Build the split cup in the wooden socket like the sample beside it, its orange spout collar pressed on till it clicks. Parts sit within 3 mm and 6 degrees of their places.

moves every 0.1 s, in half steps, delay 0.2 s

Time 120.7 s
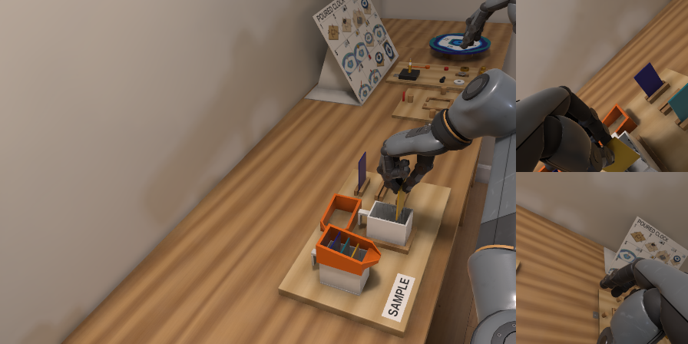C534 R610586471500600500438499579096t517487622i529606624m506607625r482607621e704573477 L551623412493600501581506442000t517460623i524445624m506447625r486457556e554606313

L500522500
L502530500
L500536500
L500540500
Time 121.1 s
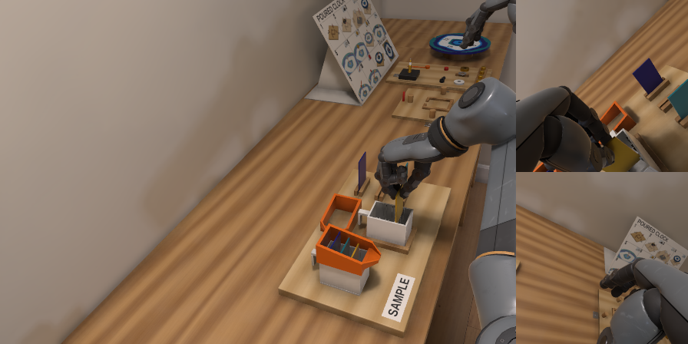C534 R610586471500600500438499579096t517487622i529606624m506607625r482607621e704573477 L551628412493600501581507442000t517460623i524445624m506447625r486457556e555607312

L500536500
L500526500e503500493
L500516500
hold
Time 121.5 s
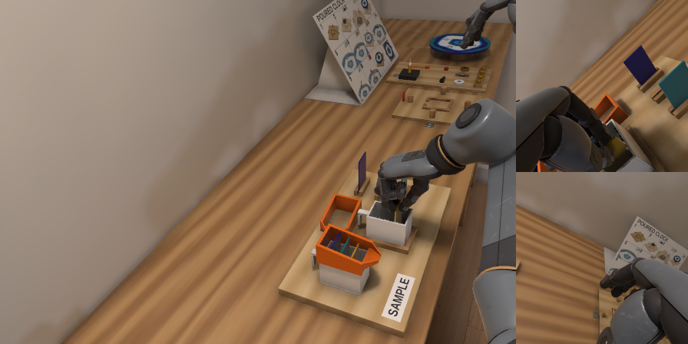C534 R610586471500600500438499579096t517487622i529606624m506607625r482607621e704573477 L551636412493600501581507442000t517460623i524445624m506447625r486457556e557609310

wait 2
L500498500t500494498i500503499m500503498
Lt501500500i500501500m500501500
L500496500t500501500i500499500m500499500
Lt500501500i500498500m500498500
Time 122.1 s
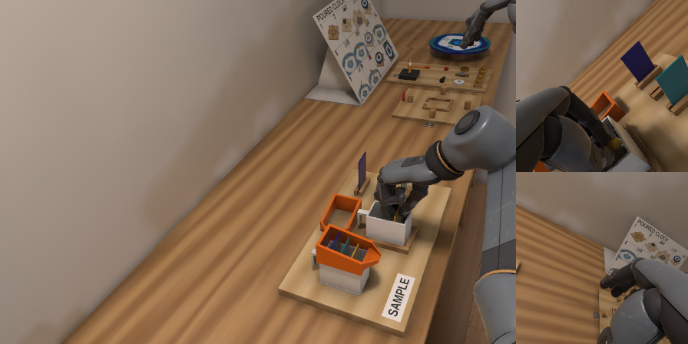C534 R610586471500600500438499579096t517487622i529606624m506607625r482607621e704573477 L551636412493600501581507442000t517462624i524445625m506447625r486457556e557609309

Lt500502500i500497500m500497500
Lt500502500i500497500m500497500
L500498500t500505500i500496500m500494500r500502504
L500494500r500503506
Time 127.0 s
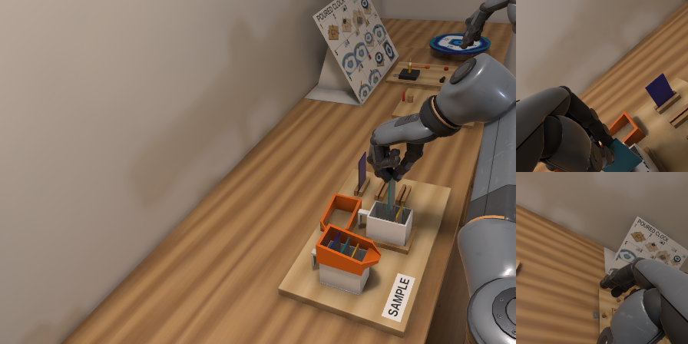C534 R610586471500600500438500579096t517487622i529606624m506607625r482607621e704573477 L548618415495600503584506446000t517460623i524445625m506447625r487458557e550594313

L506508497503508504500
L501510496
L498510498
L496510501
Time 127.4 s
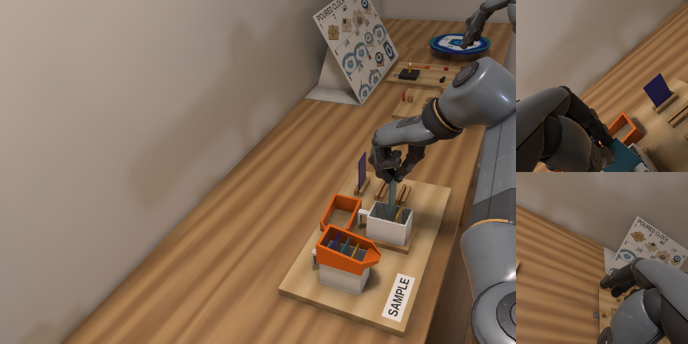C534 R610586471500600500438499579096t517487622i529606624m506607625r482607621e704573477 L549619414493600504582508443000t517460623i524445625m506447625r487458557e551594311

L494510501
L496512499
L498514498
L500520500
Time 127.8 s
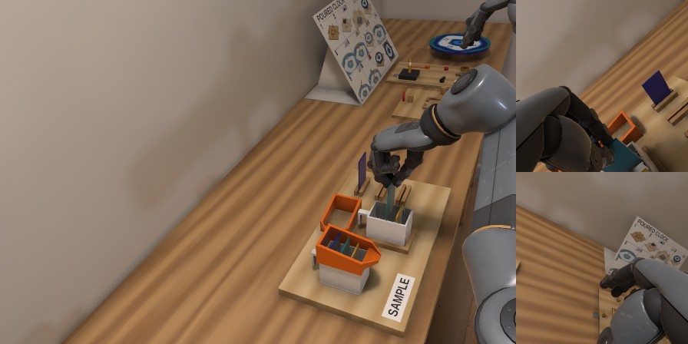C534 R610586471500600500438499579096t517487622i529606624m506607625r482607621e704573477 L548621414493600504582508443000t517460623i524445625m506447625r487458557e552595310

L500528500
L502536500
L502536500
L500532500
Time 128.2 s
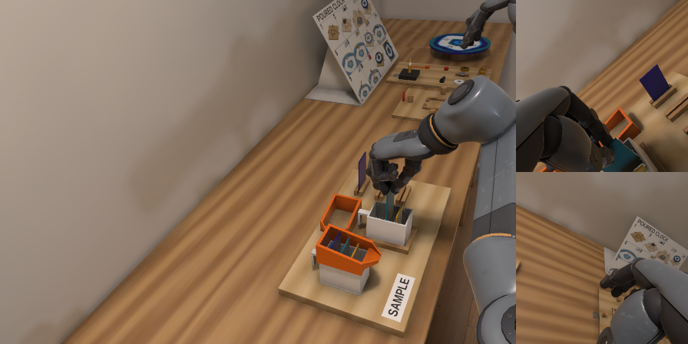C534 R610586471500600500438499579096t517487622i529606624m506607625r482607621e704573477 L548628414493600504582508443000t517460623i524445625m506447625r487458557e552597309

L500524500
L500514500
hold
hold
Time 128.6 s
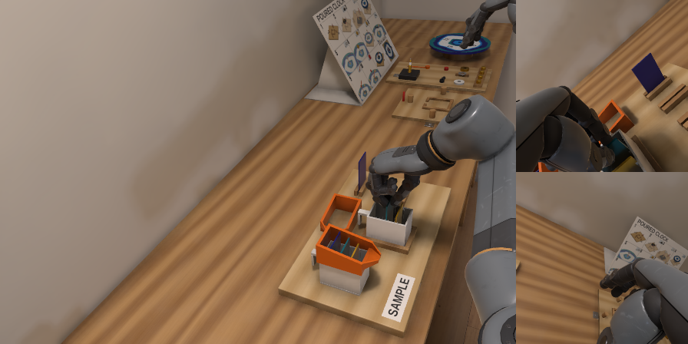C534 R610586471500600500438499579096t517487622i529606624m506607625r482607621e704573477 L548633414493600504582508443000t517460623i524445625m506447625r487458557e553599309

hold
L500498500t501494498i500503498m500503498
Lt500501500i500501500m500501500
Li500499500m500499500
L500498500t500501500i500498500m500498500
Lt500501500i500497500m500497500
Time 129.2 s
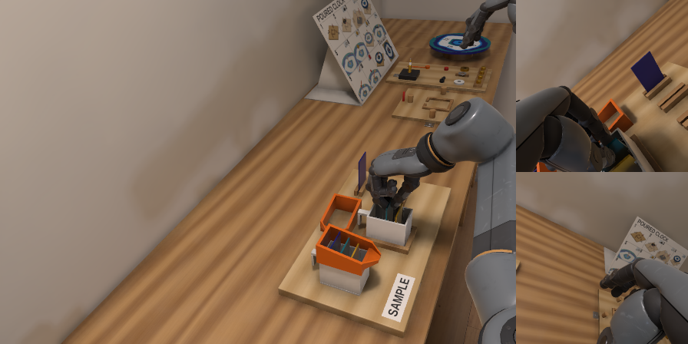C534 R610586471500600500438499579096t517487622i529606624m506607625r482607621e704573477 L548633414493600504582508443000t517462624i524445625m506447625r487458557e553599309

L500496500t500502500i500497500m500497500
Lt500505500i500496500m500494500r500501504
L500494500r500502506
L500482502t500503500r500502506
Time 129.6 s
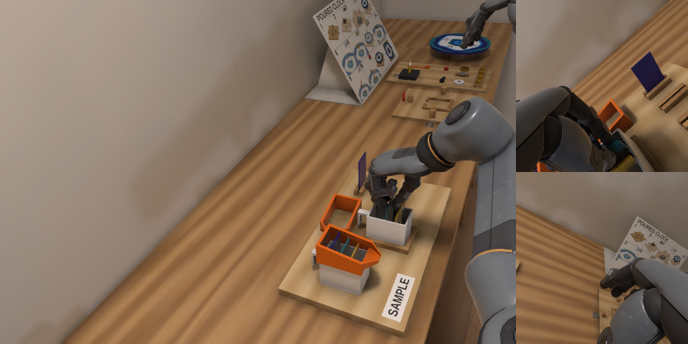C534 R610586471500600500438499579096t517487622i529606624m506607625r482607621e704573477 L548632414493600504582508443005t517464624i525441625m506443625r487458557e553599309

L499470508r500501505
L496476527500498500500r500500504
L494488552500496498500
L489498575497494496500
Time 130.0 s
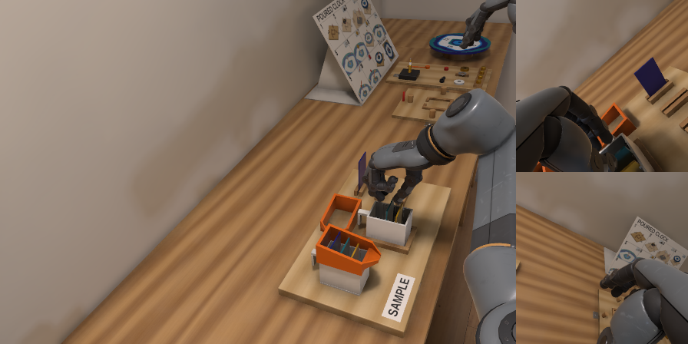C534 R610586471500600500438499579096t517487622i529606624m506607625r482607621e704573477 L547628416493600504582508443012t517467624i525439625m506439625r487460565e552599313

L488502589497494494500
L489502595497494494500
L488500593499492496500
L490500589499492496500e504498592
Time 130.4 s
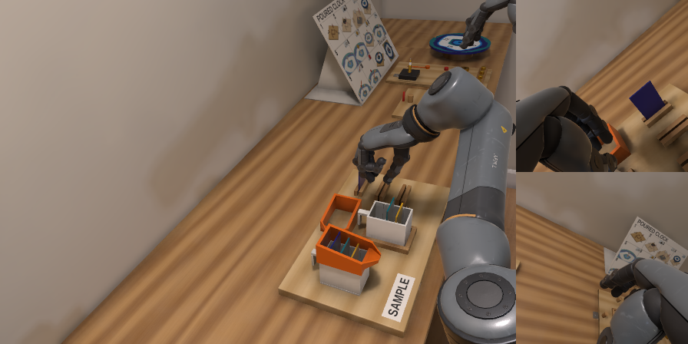C534 R610586471500600500439499579096t517487622i529606624m506607625r482607621e704573477 L545628435497600501585503447012t517467624i525439625m506439625r487460566e550604334

L490500578499494496500
L491500560500496498500
L494502537500498498500
L497500517
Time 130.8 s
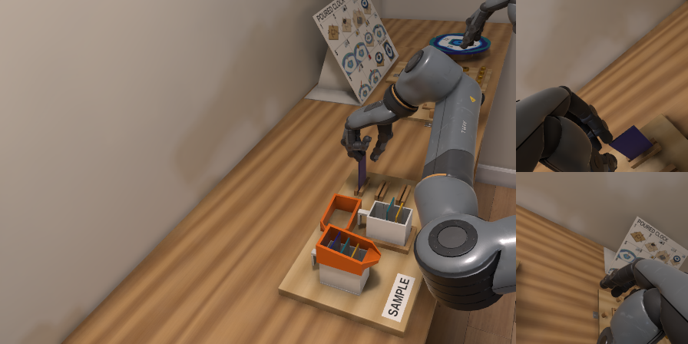C534 R610586471500600500439499579096t517487622i529606624m506607625r482607621e704573477 L543628451499600500587500451012t517467624i525439625m506439625r487460566e551603352

hold
hold
hold
L498514500t500497500i500503500m500503500
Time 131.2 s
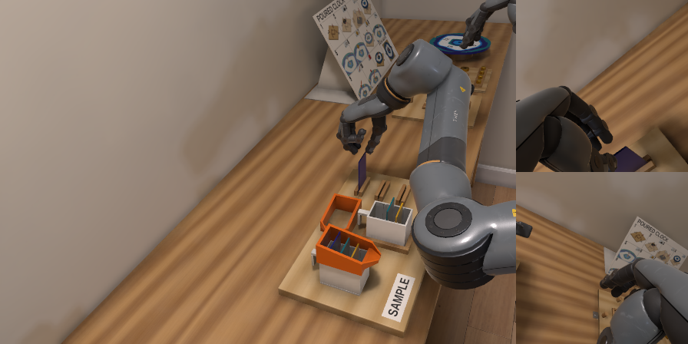C534 R610586471500600500438499579096t517487622i529606624m506607625r482607621e704573477 L542628454500600500587500451012t517467624i525439625m506439625r487460566e552603355

L498528500t500495500i500505500m500505500
L498532500m500505500
L500524500t500495500i500505500m500506500
L500514500t500496500i500505500m500506500
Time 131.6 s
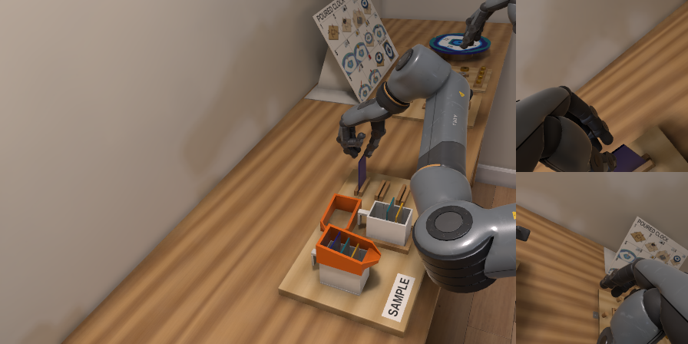C534 R610586471500600500438499579096t517487622i529606624m506607625r482607621e704573477 L542632454500600500587500451005t517464624i524442625m506442625r487460566e552605354

Li500505500
Lt500496498i500502499m500502498
Lt501490496i500503498m500503497r500500497
L500498500t502486494i500504497m500505496
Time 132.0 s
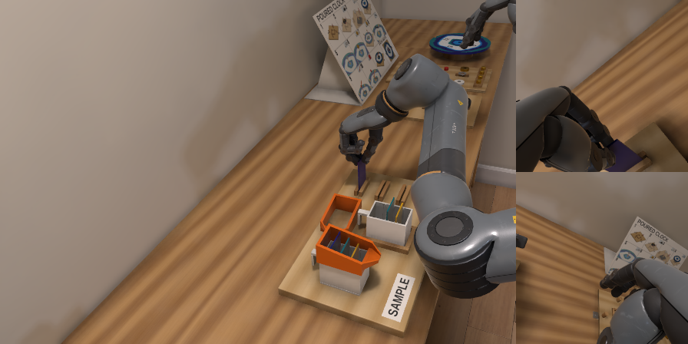C534 R610586471500600500438499579096t517487622i529606624m506607625r482607621e704573477 L542634454500600500587500451000t517462624i524447625m506447625r487460566e552606353

L500488500t502487496r500500497
L502466500i500506498m500506497r500500497
L502448498r500500497
L500426498r500500497e492470513
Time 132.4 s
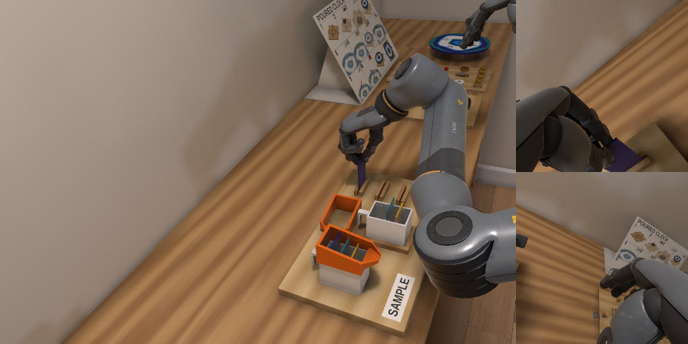C534 R610586471500600500438499579096t517487622i529606624m506607625r482607621e704573477 L542632454500600500587500451000t517460623i524446624m506446624r487460563e552605354

L501414494e489462510
L501426469500500502500t501489496r500499497
L503450441502502502500
L503474417503504504500
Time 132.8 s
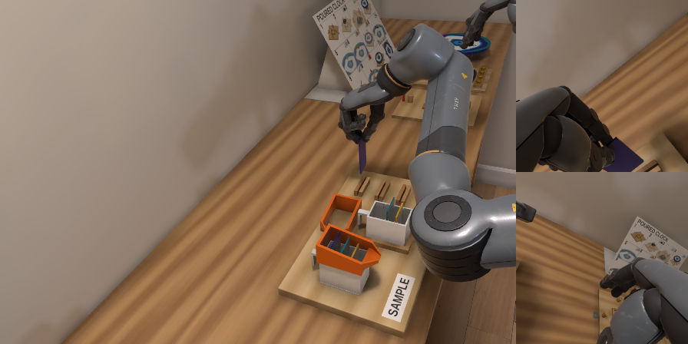C534 R610586471500600500438499579096t517487622i529606624m506607625r482607621e704573477 L542616453500600500587500451000t517460623i524445625m506446624r487460560e550598354

L505492402501506504500r500499499
L505502400501506504500
L505502402501506504500
L506506412500506502500e508490396
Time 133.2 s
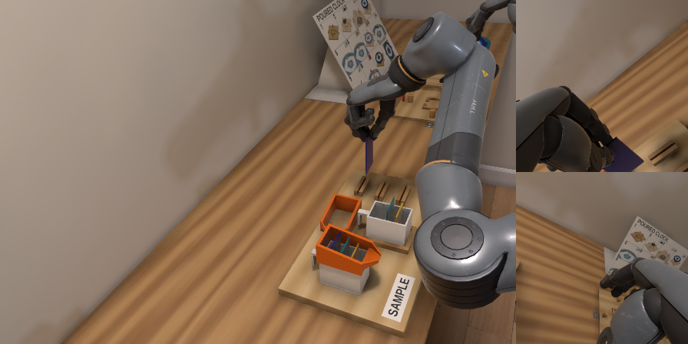C534 R610586471500600500438499579096t517487622i529606624m506607625r482607621e704573477 L543611435497600502586504448000t517460623i524445625m506446624r487458557e548599335

L507510428500504502500e512488407
L505520457e511496440
L503526483
L502518500
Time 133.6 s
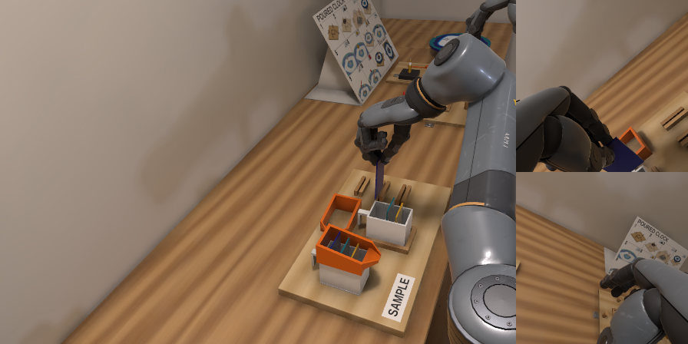C534 R610586471500600500438499579096t517487622i529606624m506607625r482607621e704573477 L544613417495600504584507445000t517460623i524445625m506446624r487458557e550597316

L500508502
hold
hold
L501504496504496497500
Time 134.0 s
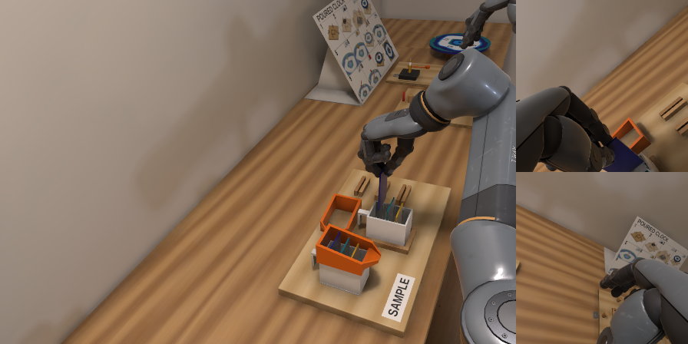C534 R610586471500600500438500579096t517487622i529606624m506607625r482607621e704573477 L544616417495600503584506446000t517460623i524445625m506446624r487458557e550598316

L501508494505492495500
L499508496
L498510498500498498500
L496510501
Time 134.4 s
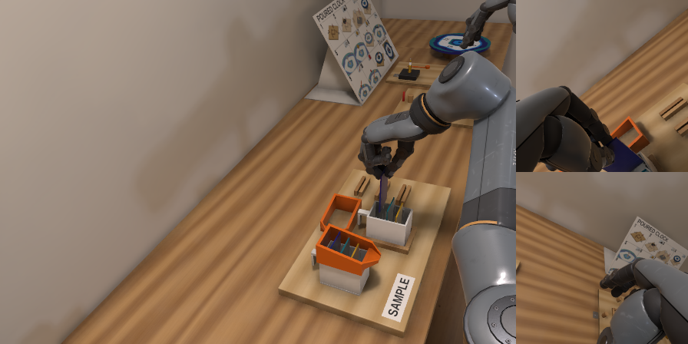C534 R610586471500600500438499579096t517487622i529606624m506607625r482607621e704573477 L545617416497600506586506449000t517460623i524445625m506446624r487458557e551599315

L496510501
L498512500
L498514500
L500520500
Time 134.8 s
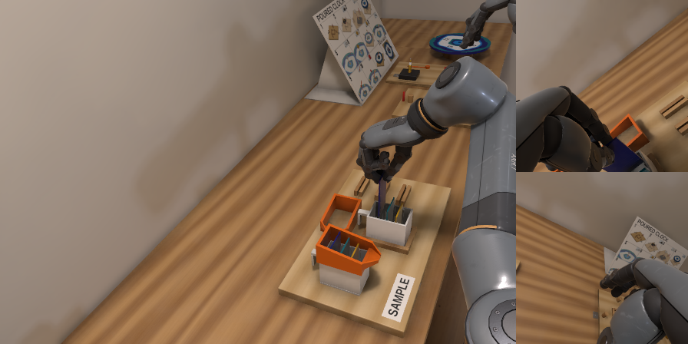C534 R610586471500600500438499579096t517487622i529606624m506607625r482607621e704573477 L544620416498600505586505449000t517460623i524445625m506446624r487458557e551600314

L500528500
L500534500
L500538500
L500534500
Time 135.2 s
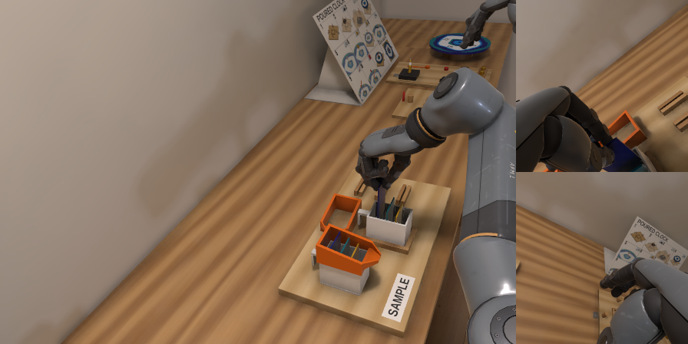C534 R610586471500600500438499579096t517487622i529606624m506607625r482607621e704573477 L544626416498600505586505449000t517460623i524446625m506446624r487458557e552601313

L502524500
L500512500
L500504500
hold
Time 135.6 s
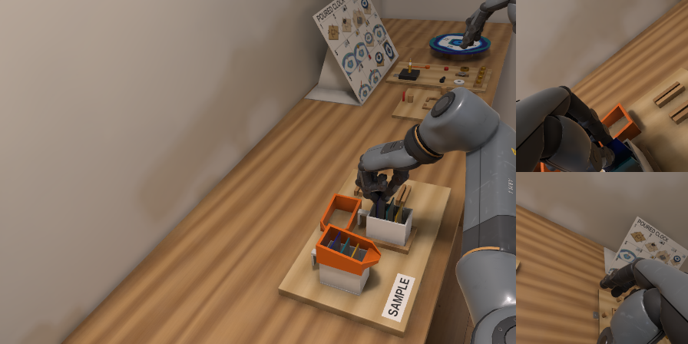C534 R610586471500600500438499579096t517487622i529606624m506607625r482607621e704573477 L544631416497600505586505449000t517460623i524446625m506446624r487458557e553603312

hold
hold
Lt501492497i500505498m500504499r500499499
L500498500t500498499i500501499m500501499r500499500
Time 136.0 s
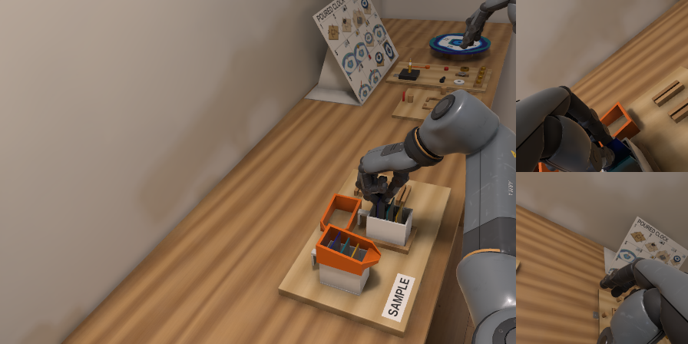C534 R610586471500600500438499579096t517487622i529606624m506607625r482607621e704573477 L544631416497600505586505449000t517460623i524446625m506446624r487458557e553603312

Lt500501500i500499500m500499500r500501500
L500498500t500501500i500498500m500498500r500501501
L500498500t500502500i500498500m500498500
Lt500502500i500498500m500498500
L500498500t500504500i500495500m500495500r500500502
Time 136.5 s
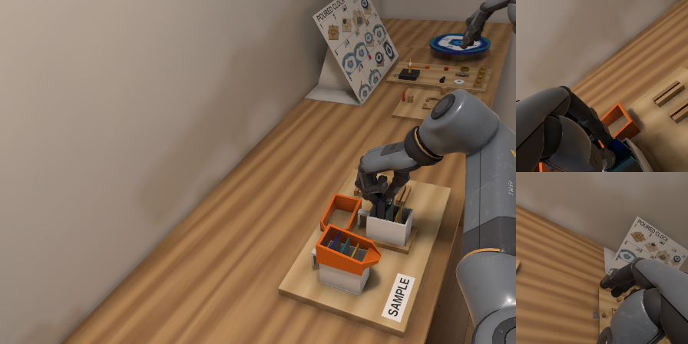C534 R610586471500600500438499579096t517487622i529606624m506607625r482607621e704573477 L544631416497600505586505449003t517463623i524443624m506444624r487458558e553603312

L500494500t500504500r500501505
L498480500r500501505
L495468505r500501505
L477472522498498498500r500501504
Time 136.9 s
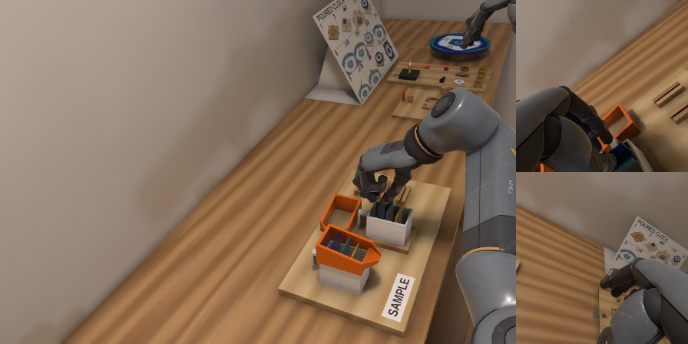C534 R610586471500600500438499579096t517487622i529606624m506607625r482607621e704573477 L544629416497600505586505449011t517467623i525439624m506440624r487459562e553603312

L460484541495498497500r500500503
L446492553495498497500r500500502
L444494555496496499500
L454494544496496499500
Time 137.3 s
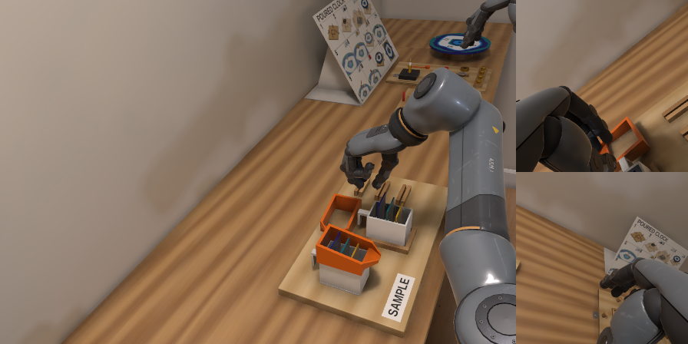C534 R610586471500600500438499579096t517487622i529606624m506607625r482607621e704573477 L536625424499600502587502450011t516467623i525439624m506439625r487460566e550602322

L470496529
L486498512
hold
hold
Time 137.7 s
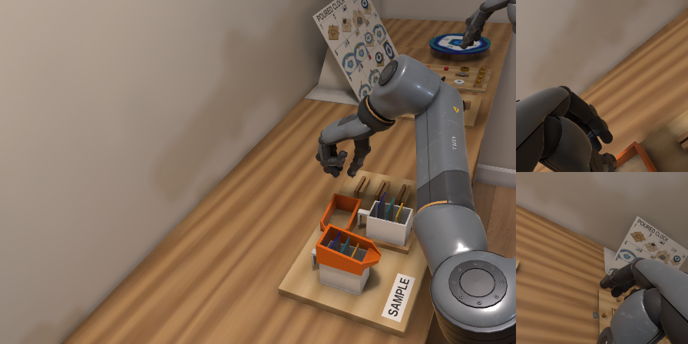C534 R610586471500600500438499579096t517487622i529606624m506607625r482607621e704573477 L529624431500600500587500451011t516467623i525439624m506439625r487460566e549602330

hold
L500512500t500504500i500497500m500497500e499498496
L500524500t500509500i501492500m500491500e501502494
L500534500t500514500i501487500m500486500e503508493
